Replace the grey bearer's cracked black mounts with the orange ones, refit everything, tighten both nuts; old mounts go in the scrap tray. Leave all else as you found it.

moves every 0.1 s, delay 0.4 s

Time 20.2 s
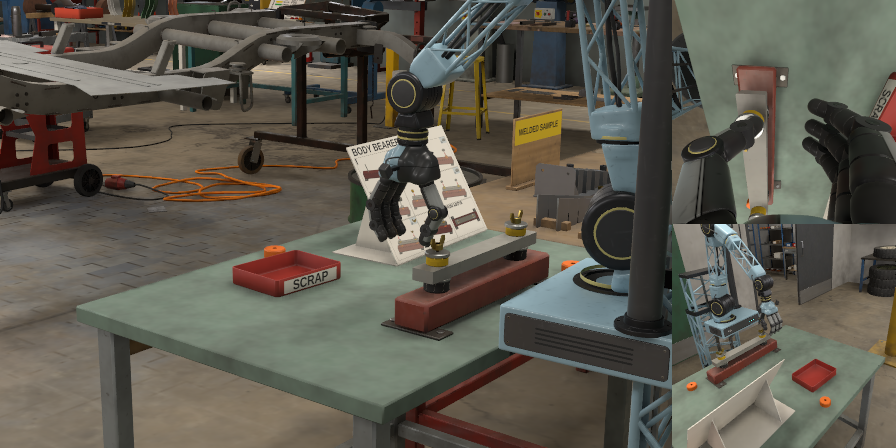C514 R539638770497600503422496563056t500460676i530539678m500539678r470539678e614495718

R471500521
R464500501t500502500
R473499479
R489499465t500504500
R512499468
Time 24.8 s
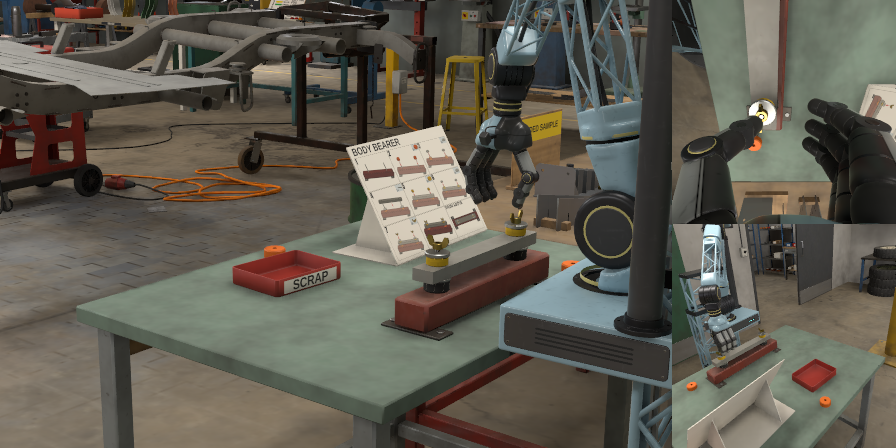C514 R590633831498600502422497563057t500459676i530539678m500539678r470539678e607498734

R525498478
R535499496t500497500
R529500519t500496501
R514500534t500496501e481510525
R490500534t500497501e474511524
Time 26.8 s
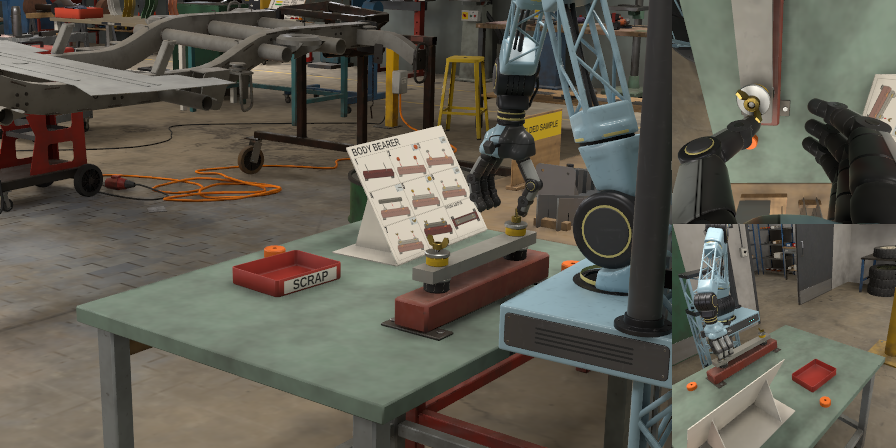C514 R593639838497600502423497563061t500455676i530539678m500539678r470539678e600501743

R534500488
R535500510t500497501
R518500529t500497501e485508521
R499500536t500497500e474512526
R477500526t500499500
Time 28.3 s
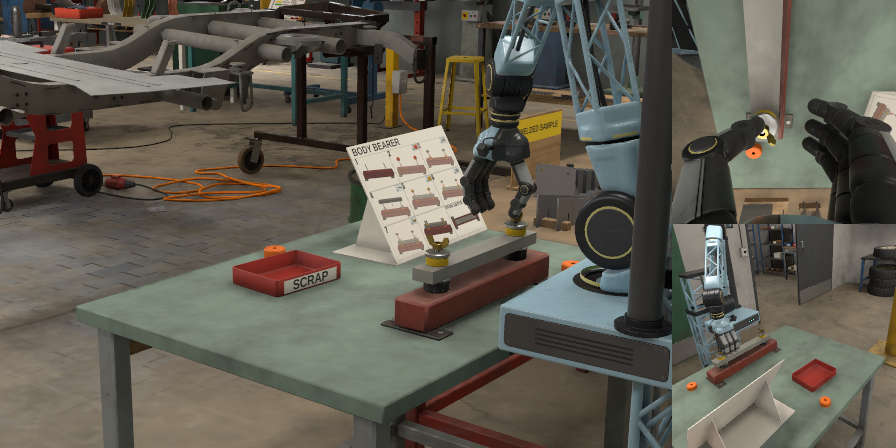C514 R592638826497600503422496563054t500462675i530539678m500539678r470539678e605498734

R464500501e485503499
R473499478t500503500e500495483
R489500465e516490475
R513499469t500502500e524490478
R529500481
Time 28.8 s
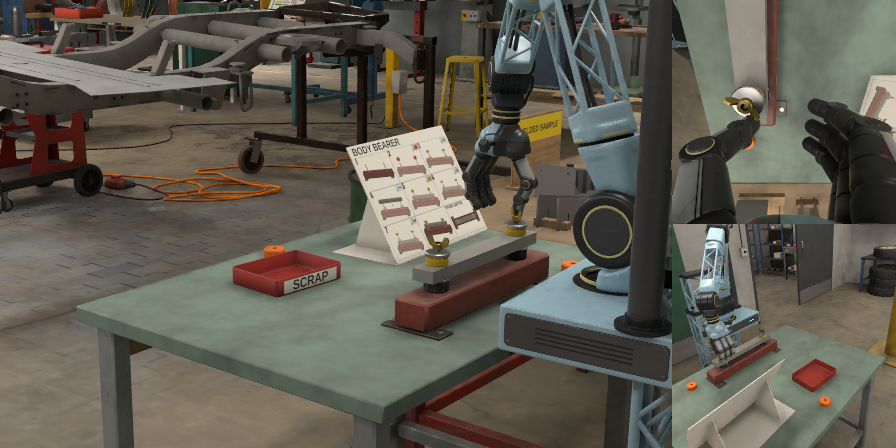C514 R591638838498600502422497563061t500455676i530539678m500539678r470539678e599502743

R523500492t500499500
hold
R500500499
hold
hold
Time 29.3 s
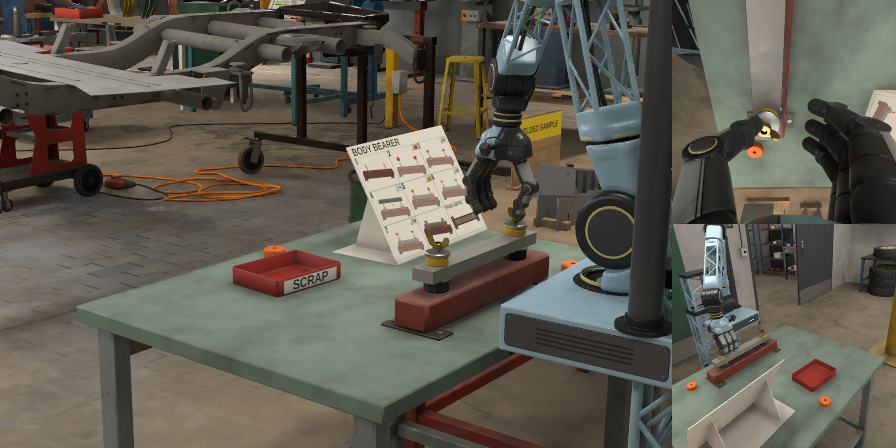C514 R593638826497600503422496563057t500459676i530539678m500539678r470539678e605498734

hold
R500490500
R500481499t500498500i500502500m500502500r500502500
R497482495t500497500i500503500m500503500r500503500
R492490489
R486501479
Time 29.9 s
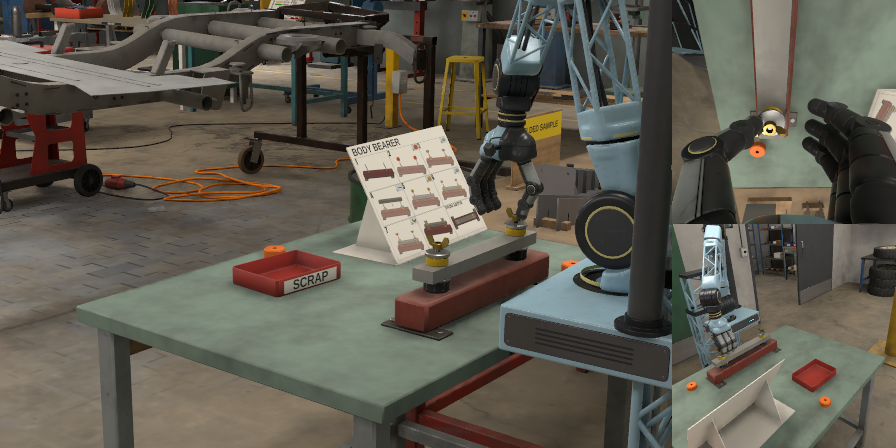C514 R594638826497600503422496563057t500459676i530539678m500539678r470539678e606498733

R481510468
R477516461
R475517460
R476516462
R479514466
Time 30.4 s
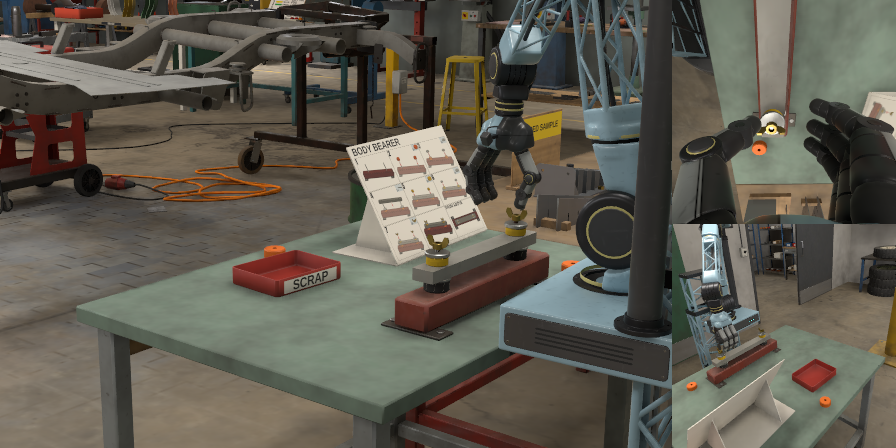C514 R591632821497600503422496563062t500457676i530542678m500542678r470542678e613496727

R484510474
R490506483
R495503492
hold
hold
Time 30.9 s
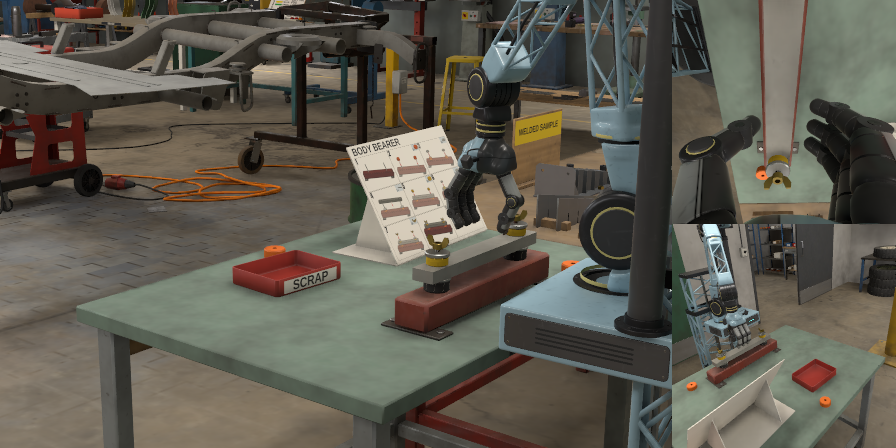C514 R579640802498600503423496563062t500456676i530542678m500542678r470542678e619495722

hold
R500500500
hold
hold
R501513499
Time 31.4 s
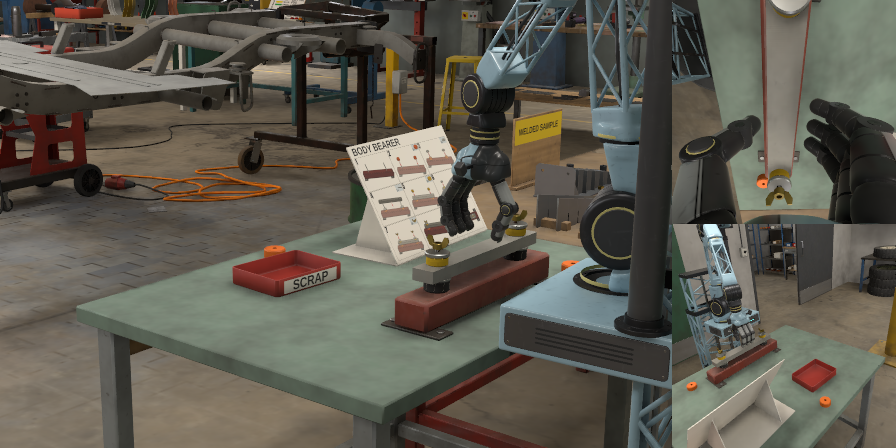C514 R576642797497600503422496563062t500456676i530542678m500542678r470542678e620494721

R501525499
R500528500
R500522500
R502512499
R501504500
hold
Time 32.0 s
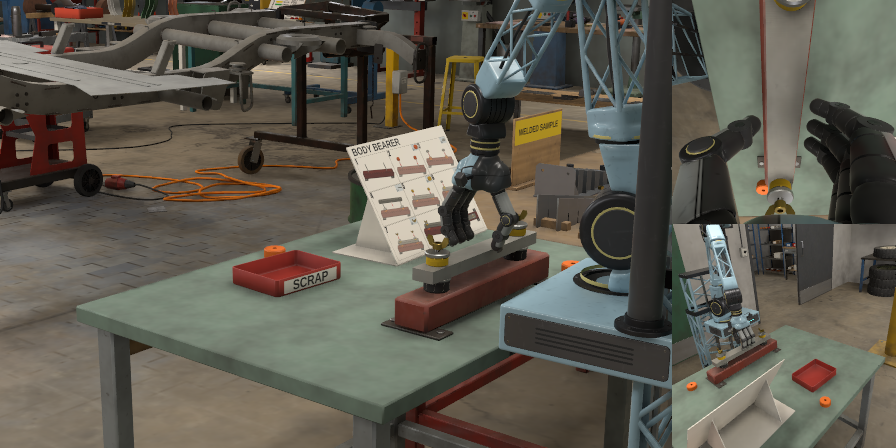C514 R576649797497600502422496563062t500456676i530542678m500542678r470542678e615495723

Rt500502500i500499500m500499500r500499500
Rt500505500i500495500m500495500r500495500
R500500500t500509500i500492500m500492500r500492500
Rt500511500i500489500m500489500r500489500
Rt500503499i500499500m500499500r500499500
Rt500510497i500496499m500496499r500496499
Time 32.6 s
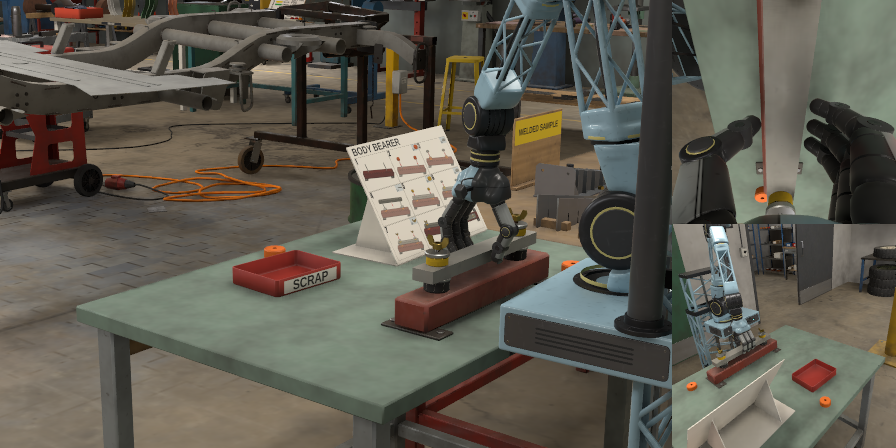C514 R576653797497600503422496563062t500456676i530542678m500542678r470542678e608496726

Rt500518495i500492498m500492498r500492498
Rt500524493i500487497m500487497r500487497
R500500500t500522493
Rt500523493i500487497m500487497r500486497
hold
Rm500487497
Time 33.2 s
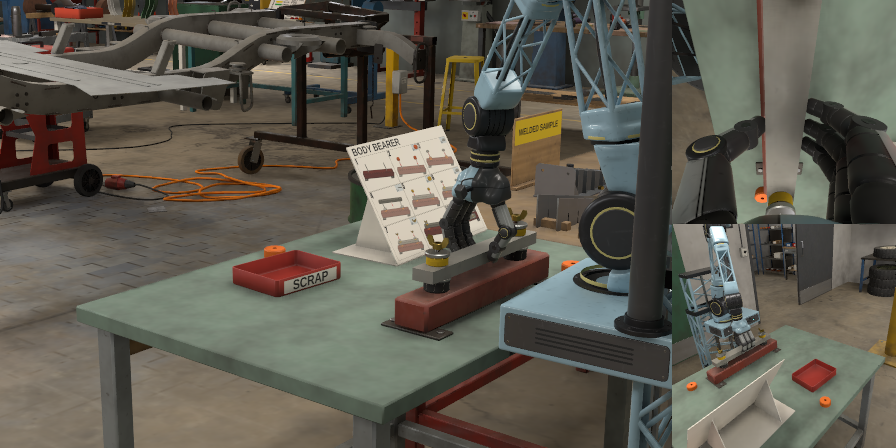C514 R576654797497600503422496563045t500466675i530534678m500534678r470534678e608496726

hold
R500499500
R500495500
R500491500
R500487500
R500487500
R500488500
hold
R500495500
R500497500
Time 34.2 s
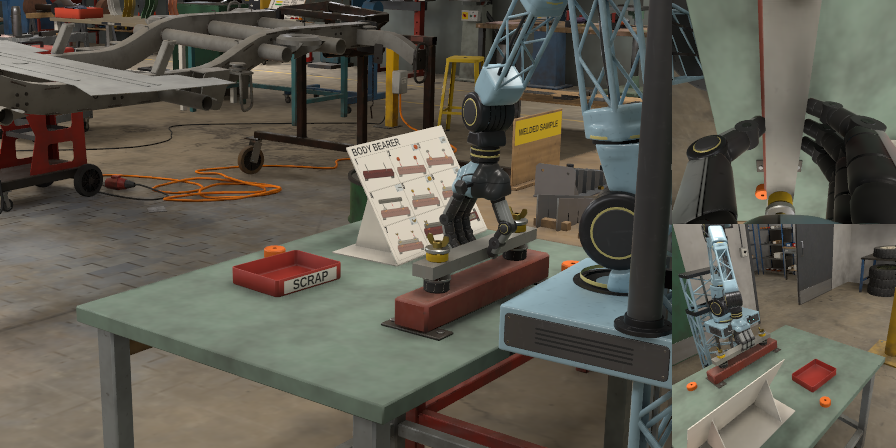C514 R576651796497600503422496563044t500466675i530533678m500533678r470533678e611496725

hold
hold
hold
R500490500
R501482500
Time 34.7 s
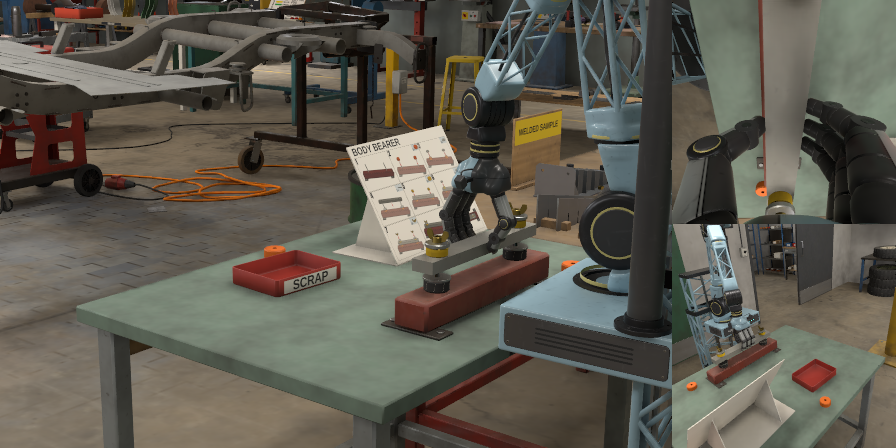C514 R576649797497600503422496563044t500466675i530533678m500533678r470533678e613495724

R501477500
R500476500
R499476500
R499477500
R496481503
R490487508
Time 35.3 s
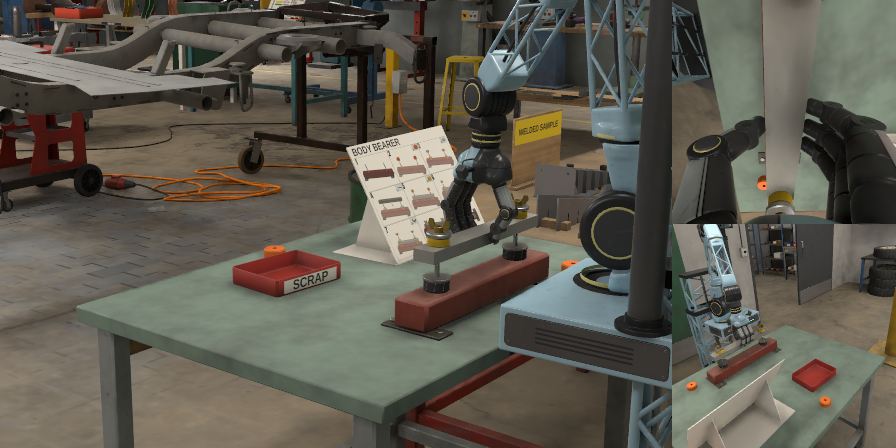C514 R576643797497600503423496563044t500466675i530533678m500533678r470533678e619495721

R480498517
R472507523
R467515527
R467519527e441513522
R470525526e442516524
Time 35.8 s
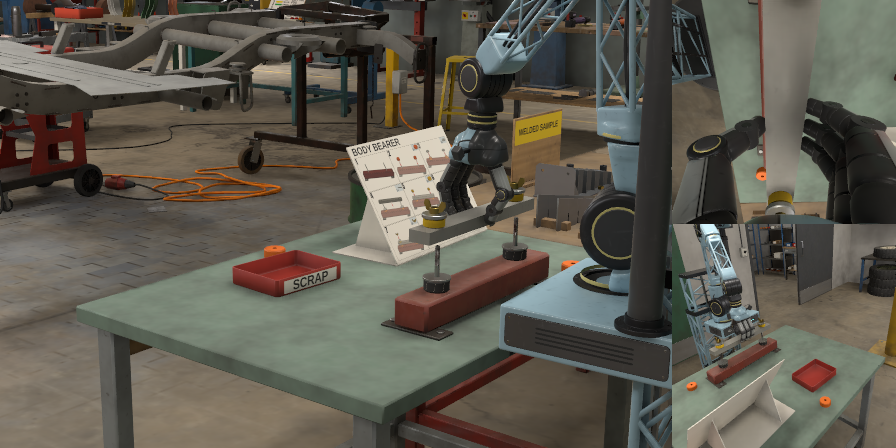C514 R573634799497600503423496563044t500466675i530533678m500533678r470533678e625494719

R472531523e449518526
R478537519e456520528
R483540515e463521527
R490541509
R495540505
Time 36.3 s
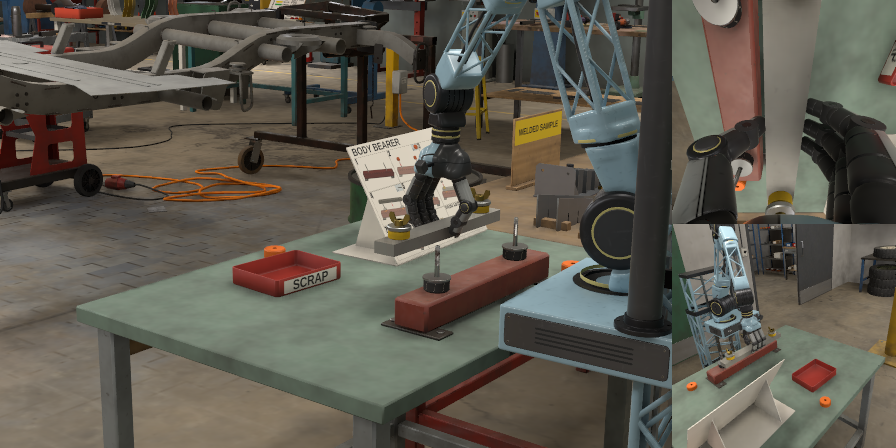C514 R556646812498600502422497563044t500466675i530533678m500533678r470533678e596499730

R499535502
R500531500t500519495i500490498m500490498r500490498
R502520499t500507498i500496499m500496499r500496499
R502510499t500499500i500501500m500501500r500501500
R501501499
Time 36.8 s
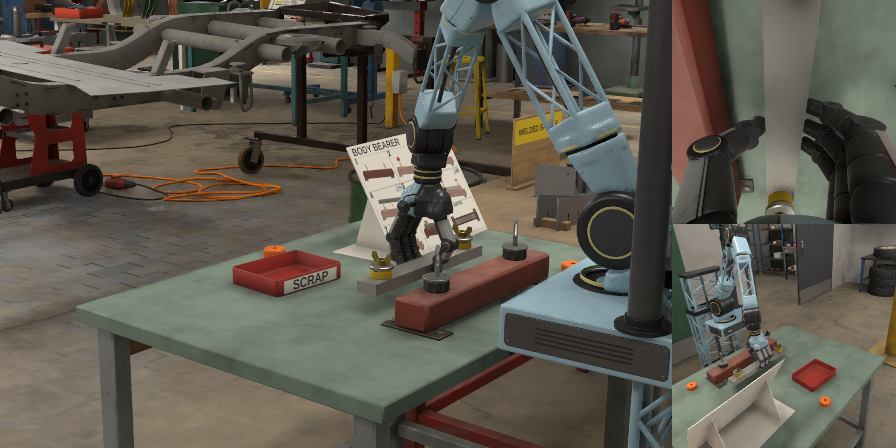C514 R549669818498600502422497563044t500466675i530533678m500533678r470533678e575510744

R501501499i500501500m500501500r500501500
Rt500499500i500501500m500501500r500501500
Rt500498500i500503500m500503500r500502500
Rt500492500i500507500m500507500r500507500
Rt500492500i500508500m500508500r500508500
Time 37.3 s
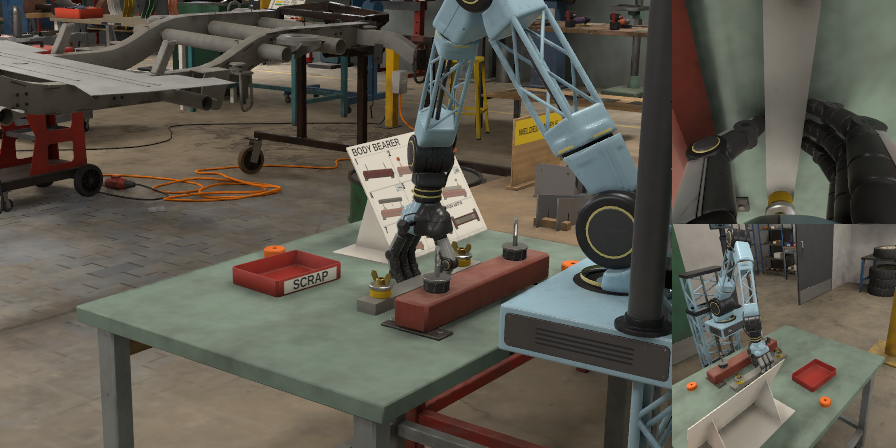C514 R549677818497600503422496563048t500464676i530535678m500535678r470535678e571515750

R500500500i500505500m500505500r500505500
Rt500497500i500501500m500501500
hold
R500499500
R500489500
R500477499t500498500i500501500m500501500r500501500
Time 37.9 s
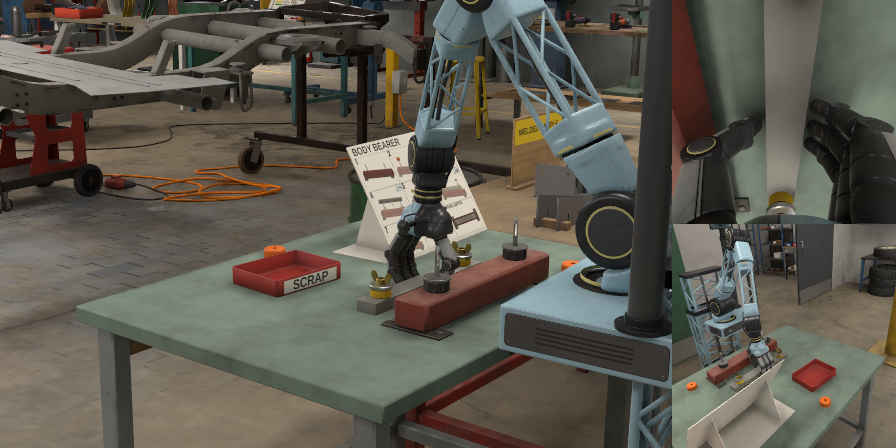C514 R550677818497600503422496563062t500457676i530542678m500542678r470542678e571515751

R500466493t500497500i500502500m500502500r500502500
R500462485
R501465471
R502472459
R502480450
R502486447
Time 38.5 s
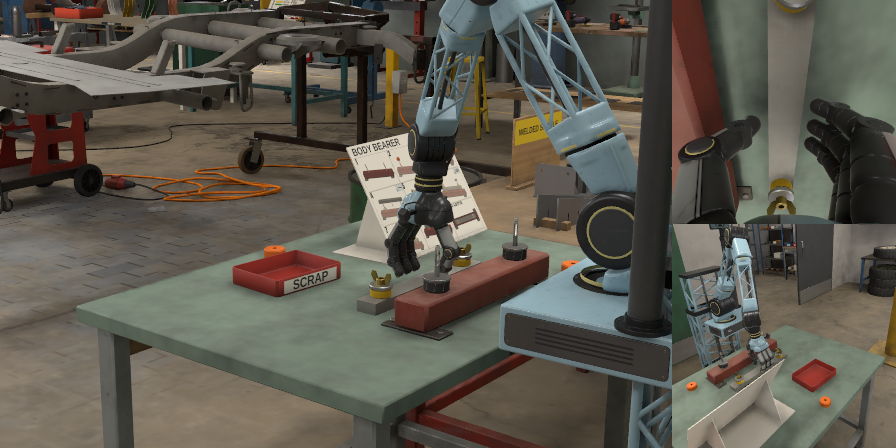C514 R550669817497600503422496563064t500455676i530542678m500542678r470543678e576511745

R503489446
R503489447
R502489448
R502491451
R501498463
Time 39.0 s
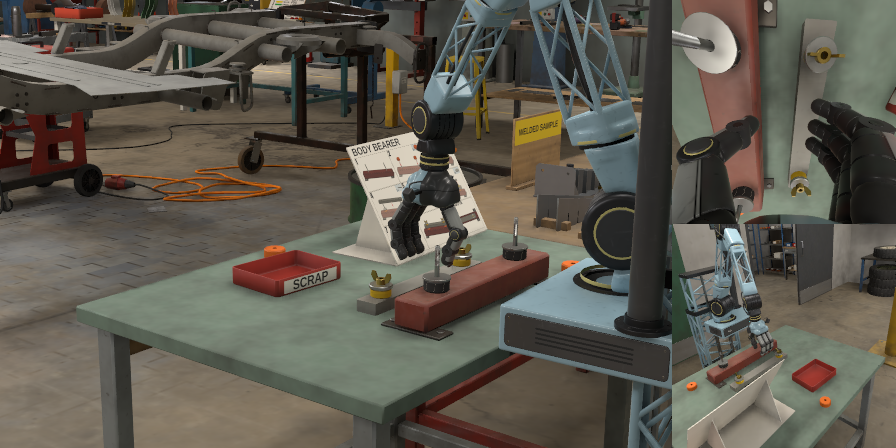C514 R551655796497600503423495563066t500454676i530544678m500544678r470544678e593500727

R501506476
R500516489
R500522496
R500521499
R500515500
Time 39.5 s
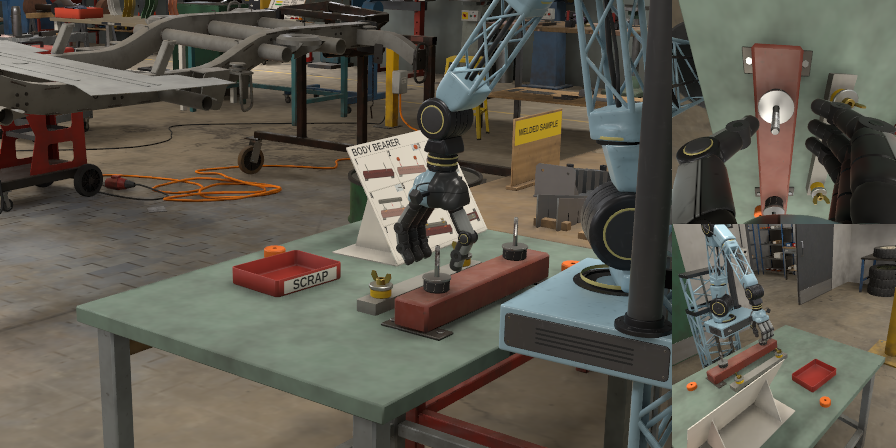C514 R552651770497600504422495563067t500454676i530544678m500544678r470544678e612495718

R501508501
hold
hold
Rt500501500i500499500m500499500r500499500
R500500500t500505500i500495500m500495500r500495500
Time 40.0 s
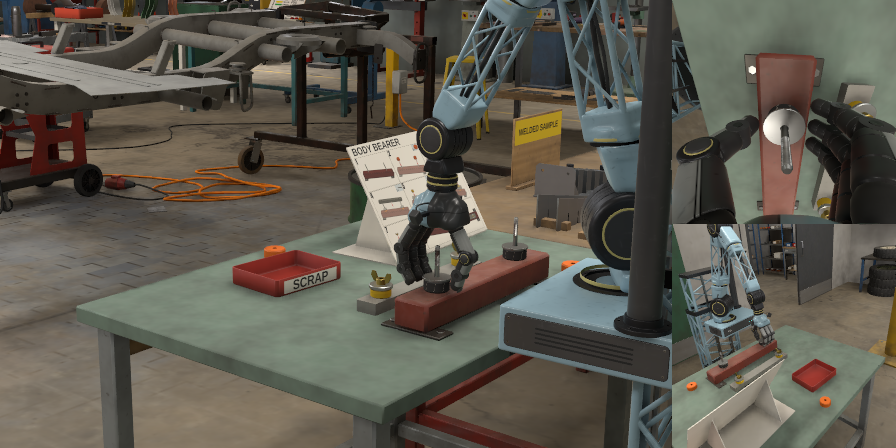C514 R552660767497600503422496563067t500454676i530544678m500544678r470544678e603497719

Rt500508500i500492500m500492500r500492500
Rt500511500i500489500m500489500r500489500
Rt500512500i500488500m500488500r500488500
Rt500512500i500488500m500488500r500488500
Rt500501500i500501500m500500499r500501500
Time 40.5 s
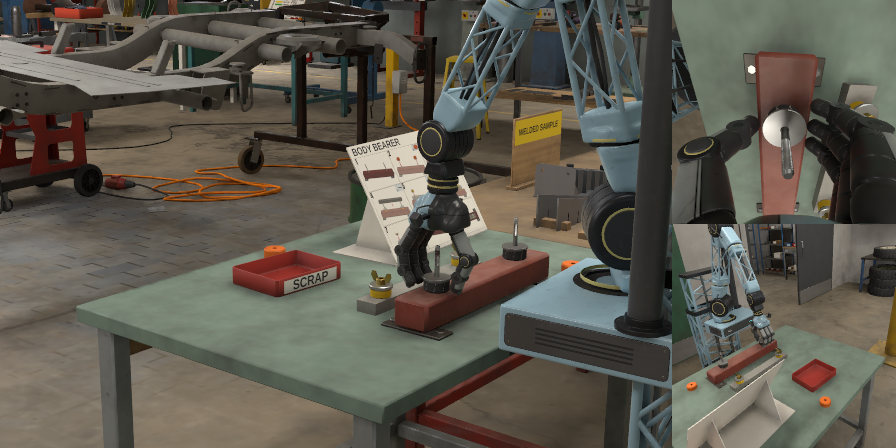C514 R552661767497600503422496563063t500456676i530541678m500541678r470542678e602497719

Rt500503499i500503500m500498499r500503500
R499501500t500505497i500503499m500496498r500503499
Rt500507498r500499499
Rt500508498i500497499m500493499r500497499
hold
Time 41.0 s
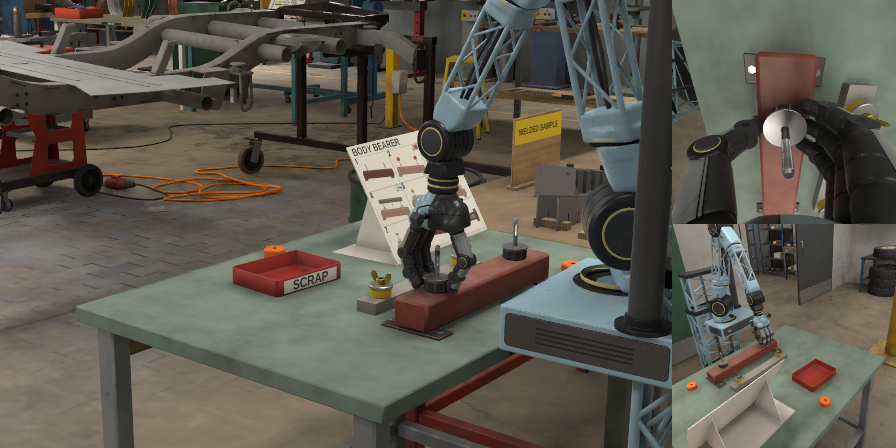C514 R552661767497600503422496563049t500463677i530530678m500535679r470530678e602497719

Ri500498500
R500500500m500492499
hold
R500499500
R500488500
R500475500
R500463500
R500459500
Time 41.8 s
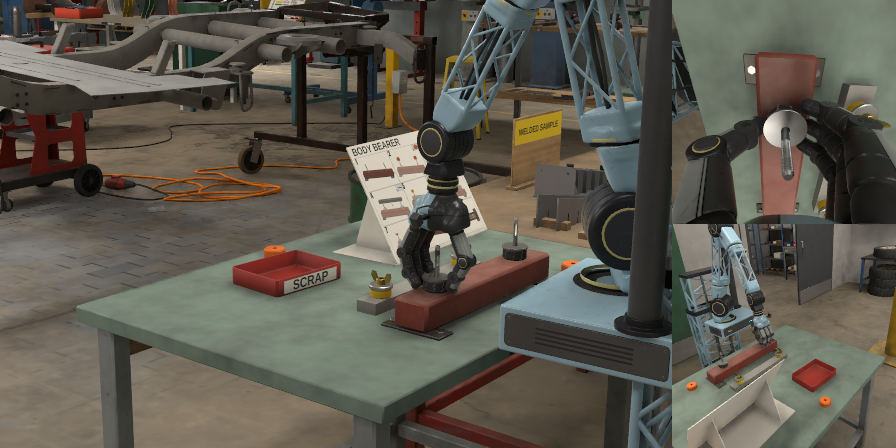C514 R552661767497600503422496563047t500465675i530529677m500536678r470530677e602497719

R500457500
R499459501
R494469504
R487482509
R476496517
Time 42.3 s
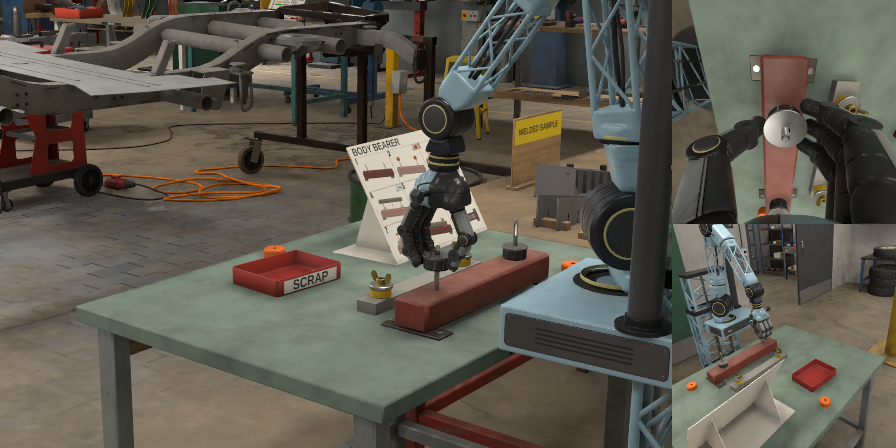C514 R552647767496600503423495563047t500465675i530529677m500536679r470530677e618494717

R466505525500501499500
R460509531500502500500
R458510532
R458509533500501501500
R457510533
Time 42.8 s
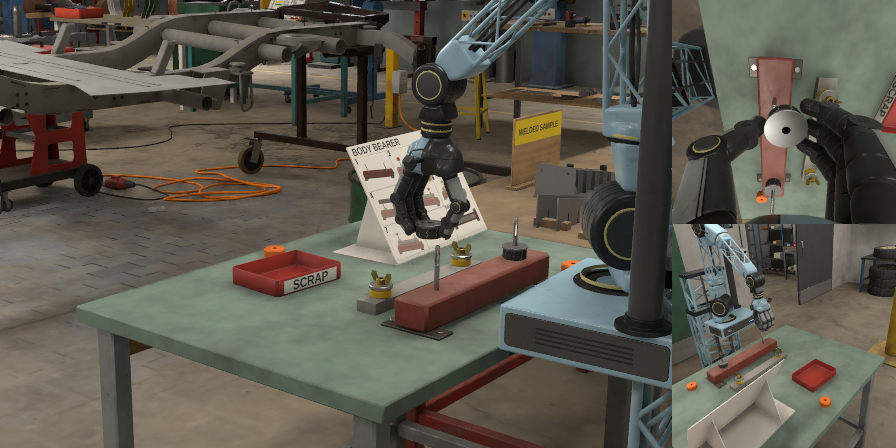C514 R547634771497600503422496563047t500465675i530529677m500536679r470530677e624494717

R457510533501502501500t500506499i500499500m500490498r500499500
R458510533501502501500
R457509533
R457509533500501501500
R457509533501502501500e458525517
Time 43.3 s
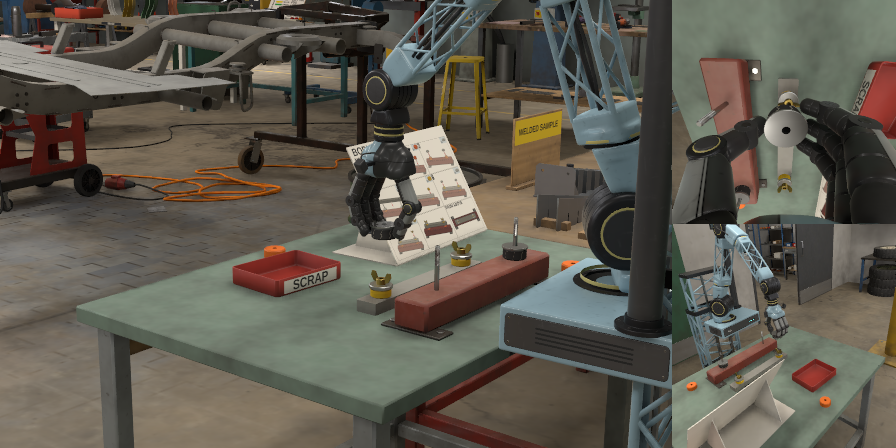C514 R525639787498600502424497565047t500465675i530529677m500536679r470530677e592500721

R458510532e460526517
R457510532501501501500e463527519
R458509533500501501500e466529522
R457509533500502501500e468531522
R458510533e469532523
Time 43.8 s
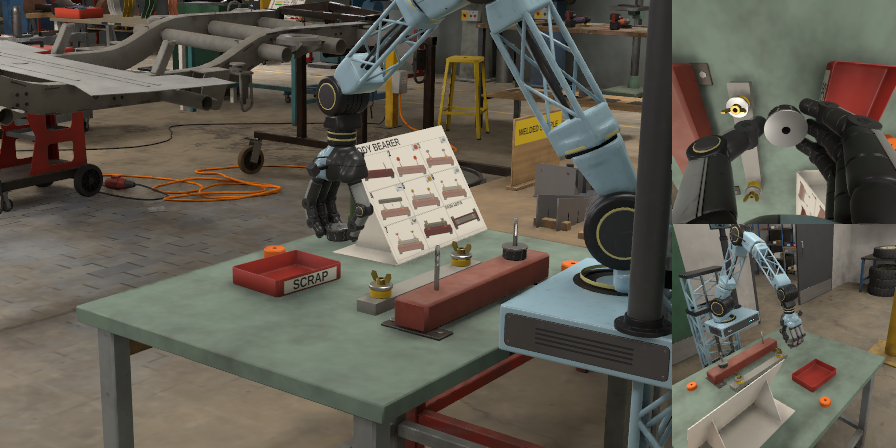C514 R502645805498600502426497567047t500465676i530528677m500536679r470529677e567512730

R461513530501501502500e472532522
R467517526501501502500
R479518516
R490516508
R498509502
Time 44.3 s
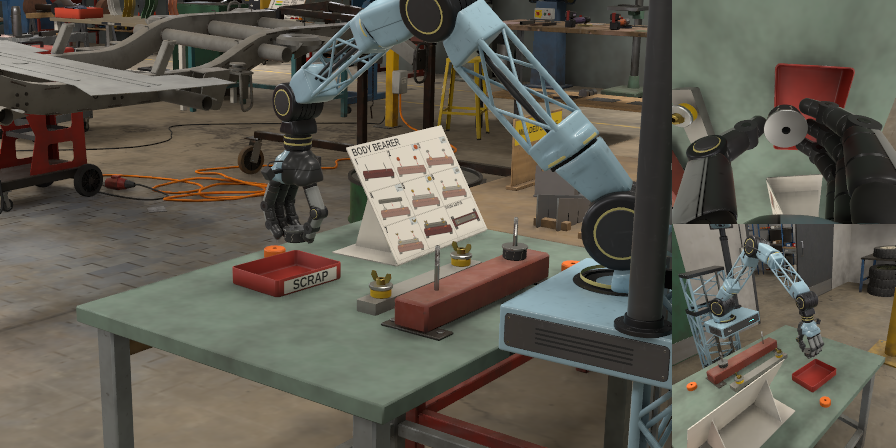C514 R479650821499600502427498569047t500465676i530528677m500536679r470529677e547528742

R500503501
hold
hold
hold
hold
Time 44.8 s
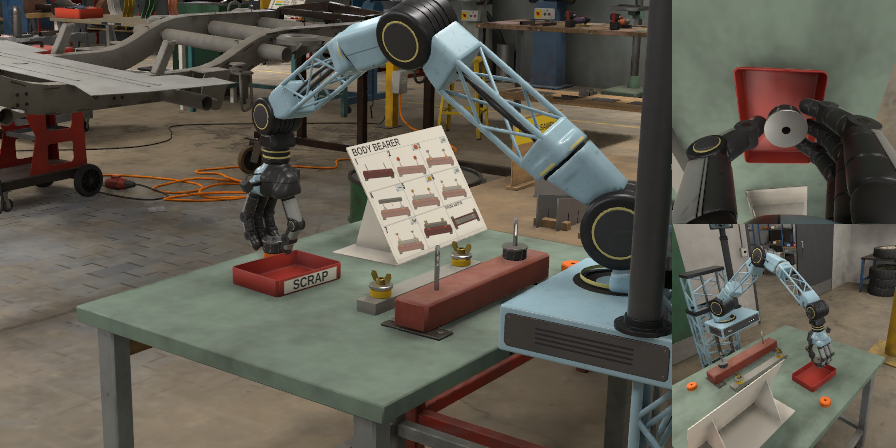C514 R469659829498600503428496569047t500465676i530528677m500536679r470529677e539539748

R501510497
R502522496
R502534496
R501537498
R501529499
R500518500t500505499m500492498
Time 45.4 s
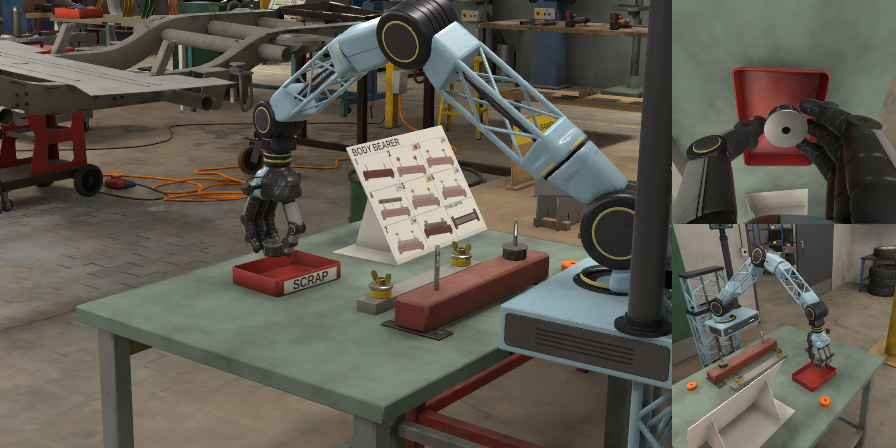C514 R469662828497600503428496569047t500465676i530528677m500536679r470529677e539539748

R500507500t500502500m500497500
R500503500t500499500m500501500
Ri500501500r500501500
Rt500499500i500502500m500501500r500502500
Rt500499500m500501500
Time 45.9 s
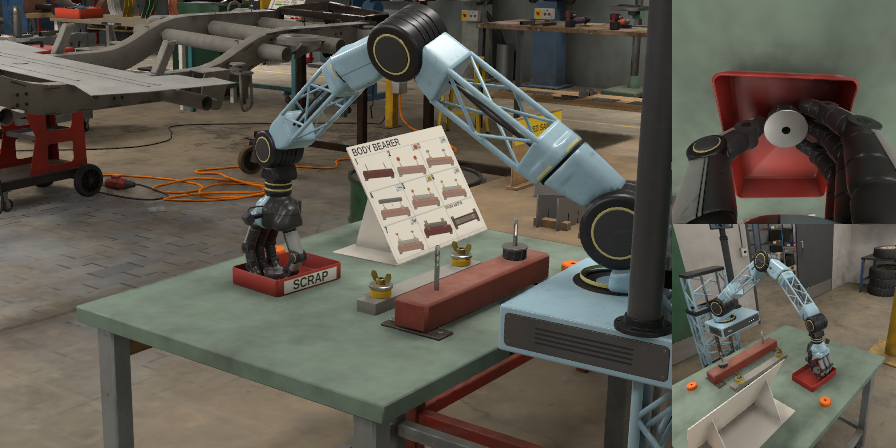C514 R470676828497600503428496569047t500465676i530528677m500536679r470529677e535545751

Rt500496500i500504500m500503500r500504500
Rt500492500i500509500m500507499r500509500
Rt500489500i500511501r500510501
Rt500489500m500503500r500508501
Rt500491500m500499500
hold
Ri500501500r500501500
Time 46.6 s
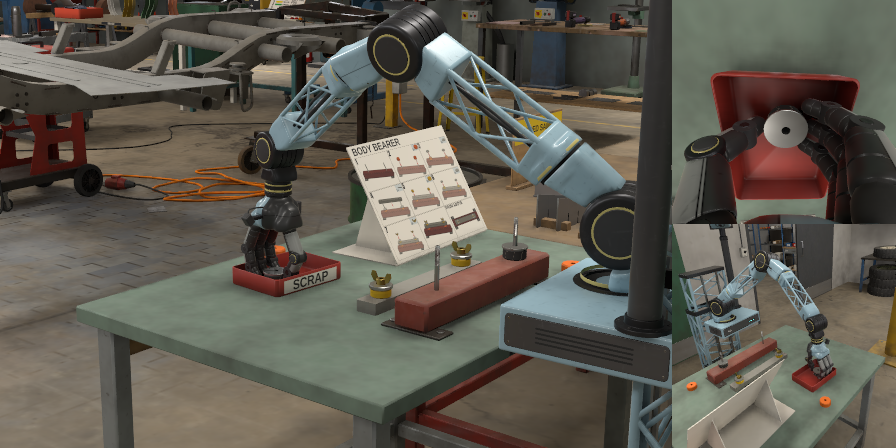C514 R470676828497600503428496569055t500462676i530532677m500540679r470533677e535545751

hold
Rt500499501r500501500
Rt500500501
Rt500501501
R500500500t500502501
R499495500
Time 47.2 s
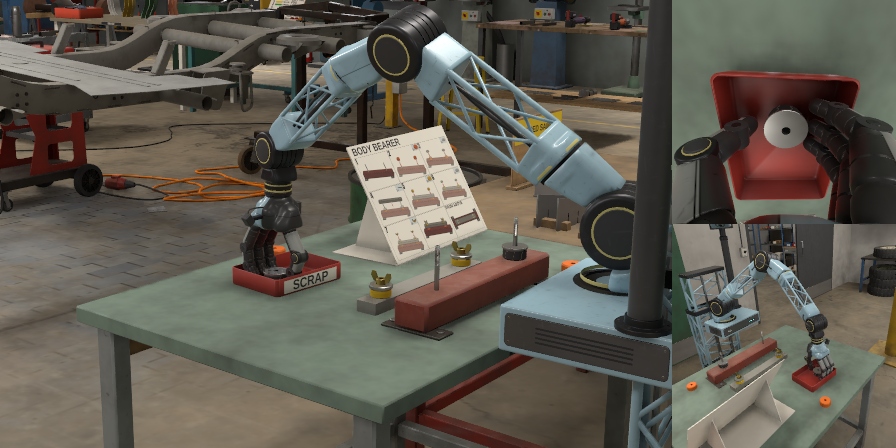C514 R470676828497600503428496569067t500452676i530541678m500542678r470541678e535545751

R498490500t500501500i500499500m500498500r500498500
R499491500t500504500i500495500m500495500r500495500
Rt500508499i500492500m500491500r500491500
R500499501t500511499i500489500m500489500r500489500
Rt500512500i500489500m500501500r500489500
Rt500499500i500495500r500495500
Rt500501500i500500501m500497499r500500499
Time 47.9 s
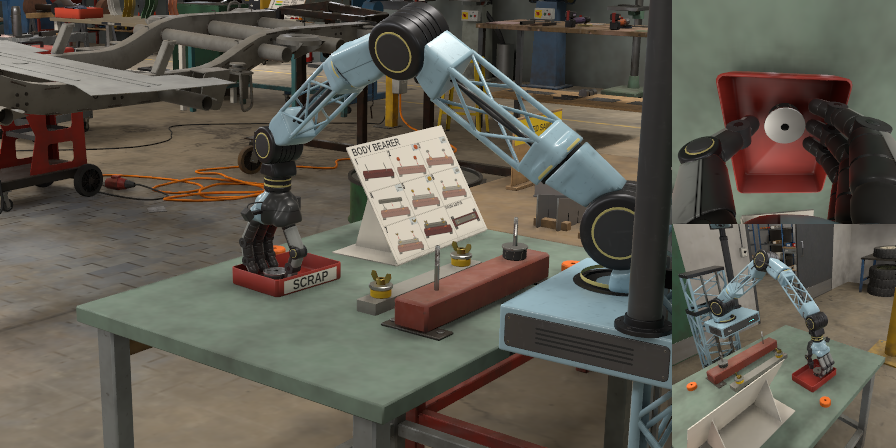C514 R469673827497600503428496569062t500454676i530539678m500540678r470539678e536544751

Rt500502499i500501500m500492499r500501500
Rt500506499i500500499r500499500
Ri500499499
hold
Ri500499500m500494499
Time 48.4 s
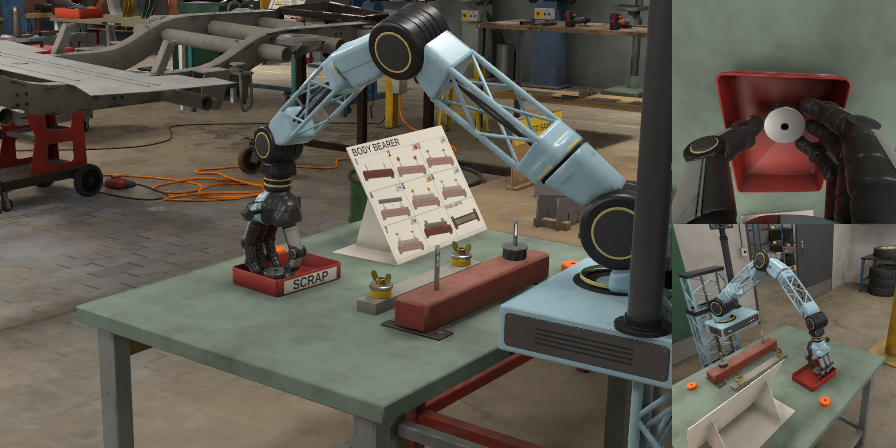C514 R469673828497600503428496569055t500460676i530529678m500538678r470529678e536544751

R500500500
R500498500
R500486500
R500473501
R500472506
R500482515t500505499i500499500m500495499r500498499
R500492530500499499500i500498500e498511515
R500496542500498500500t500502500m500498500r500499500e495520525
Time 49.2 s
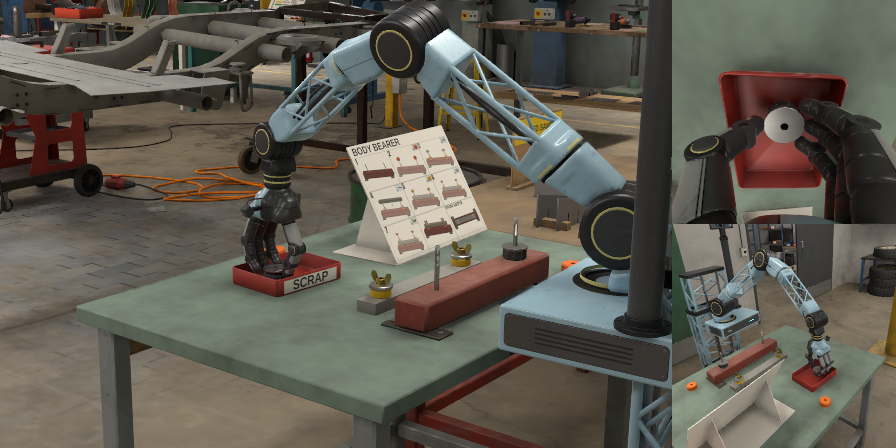C514 R469670828497600503428496569052t500462676i530528677m500537679r470528678e536543750

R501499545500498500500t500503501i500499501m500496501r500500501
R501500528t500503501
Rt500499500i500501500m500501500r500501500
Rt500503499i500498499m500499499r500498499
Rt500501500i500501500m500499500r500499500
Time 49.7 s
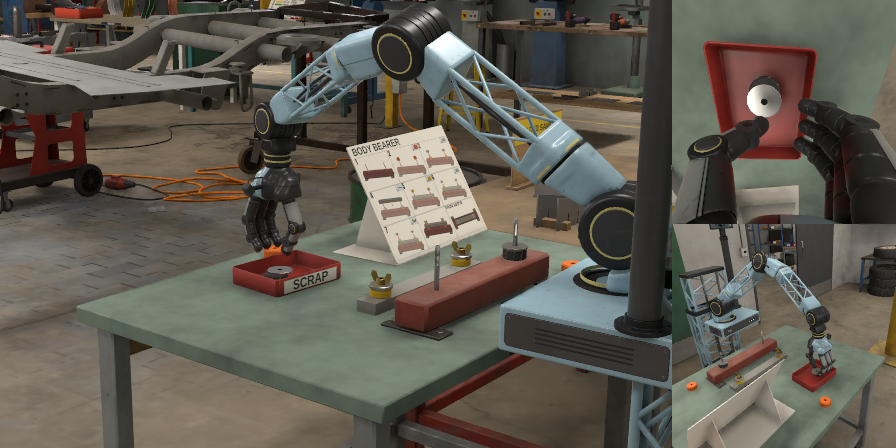C514 R469662842497600503427496568039t500468675i530526677m500530677r470526677e537545756

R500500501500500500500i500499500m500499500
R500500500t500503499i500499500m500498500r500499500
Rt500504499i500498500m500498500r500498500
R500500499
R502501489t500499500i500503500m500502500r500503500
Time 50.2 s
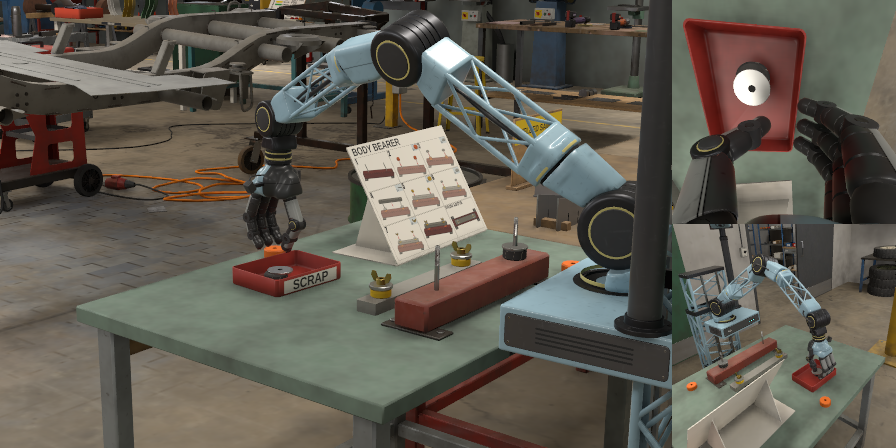C514 R469662846497600503426496568034t500470675i530526678m500528678r470526678e537548760

R504503477500501500500t500489501i500511500m500511500r500512500
R505504469500502500500t500482501i500517500m500516500r500518500
R504503469t500483501i500516500m500515500r500516500
R504503476i500510500
R503502483500501500500r500504500
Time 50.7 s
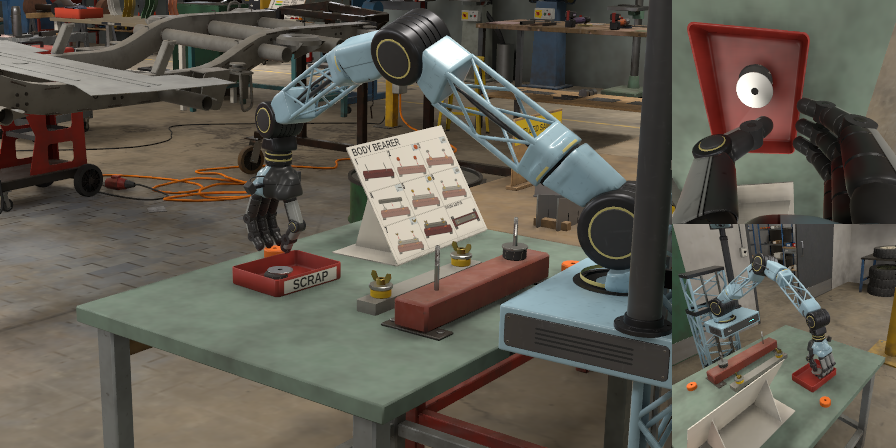C514 R470663843497600503427496568031t500472675i530526678m500527678r470526678e537548759

R502502491
Rt500499500
hold
hold
hold
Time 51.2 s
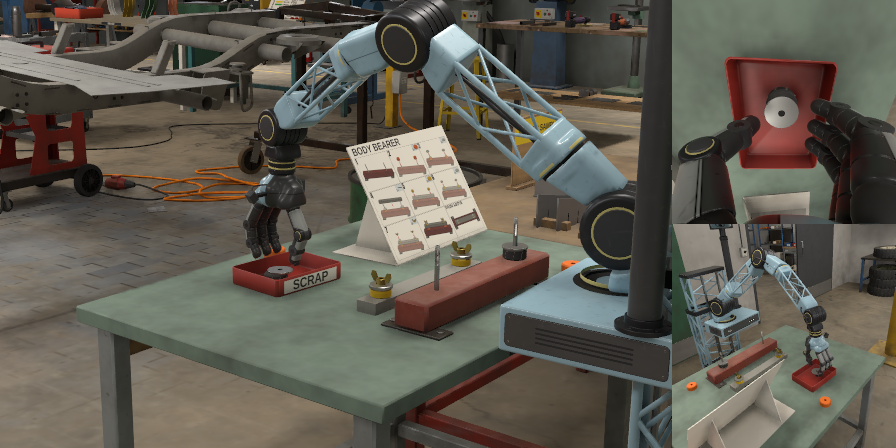C514 R472665831497600503428495570065t500455676i530543678m500543678r470543678e539541751

R500510499
R500519499
R500522499
R500516500
R500509499
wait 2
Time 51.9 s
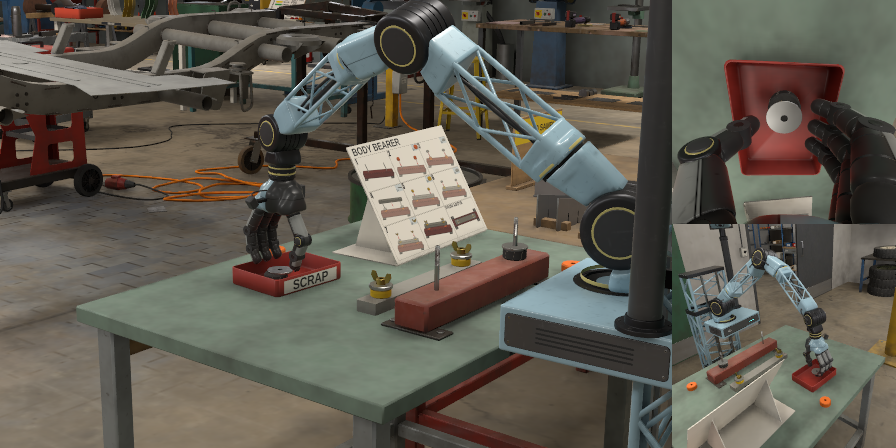C514 R472669830497600503428496570065t500455676i530543678m500543678r470543678e538542751

Rt500502500i500499500m500498500r500498500
Rt500505500i500495500m500495500r500495500
R500500500t500509500i500492500m500492500r500492500
Rt500511500i500489500m500489500r500489500
Rt500512500i500488500m500488500r500488500
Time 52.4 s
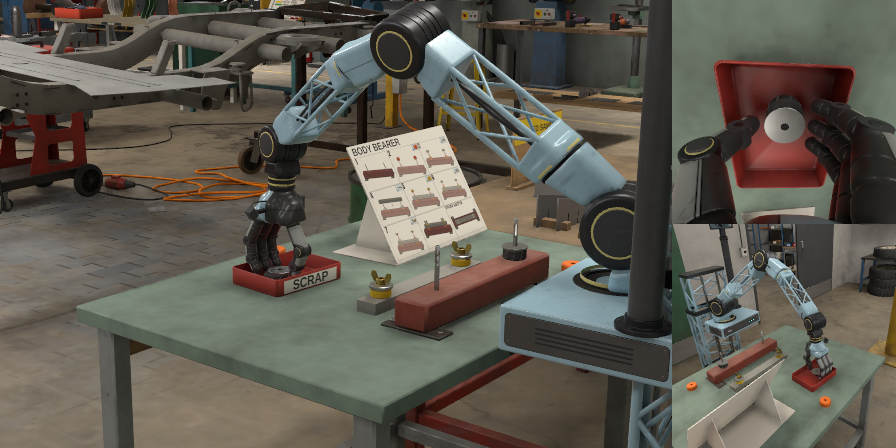C514 R472673830497600503428496570065t500455676i530543678m500543678r470543678e536544752

Rt500501500i500501500m500499500r500501500
Rt500503499i500503500m500498499r500503500
hold
Rt500507499i500498500m500494499r500498500
Rt500506499
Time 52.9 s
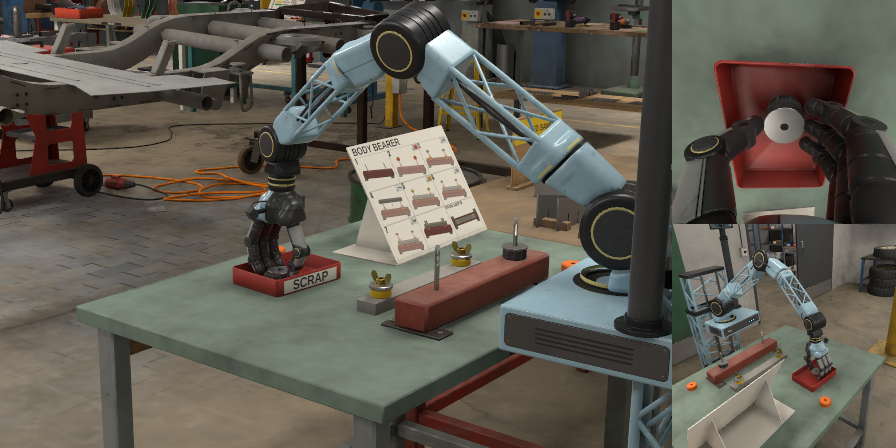C514 R471673830497600503428496570052t500462676i530533678m500537679r470532678e537544752

Rm500493499
hold
hold
R500486500
R500473502
